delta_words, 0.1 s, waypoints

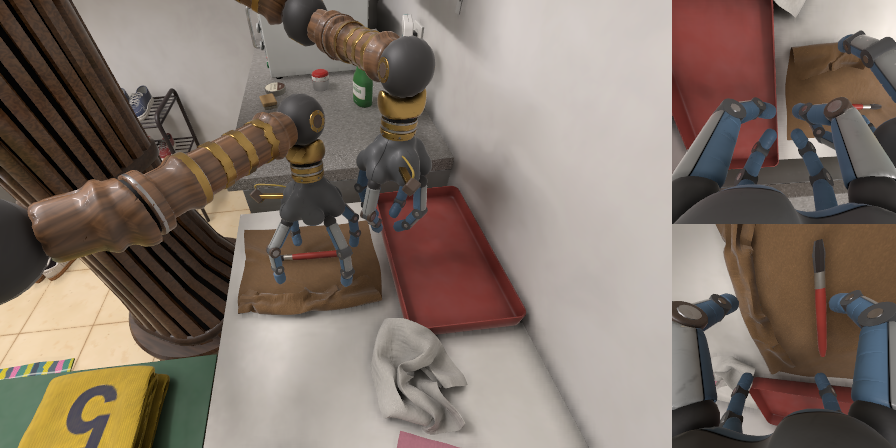R -62 530 394, 4 95 -30, 80 15 58, 165, tips 0 -92 179, 92 0 179, -1 92 179, -92 0 179. L 80 466 442, -5 99 -14, -64 -14 -76, 40, tips 0 30 179, 30 0 179, 0 -30 178, -29 0 179. Base. Camera 1419, -4 74 68, 100 5 0

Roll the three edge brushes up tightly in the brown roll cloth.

R down 21 away 3 tipaway 1 ccw 1 open 1t500500500i500500501m501500500r500500500 L left 1 near 1 tipaway 0 open 1t500500500i500500500m500500500r500500500 B500500500
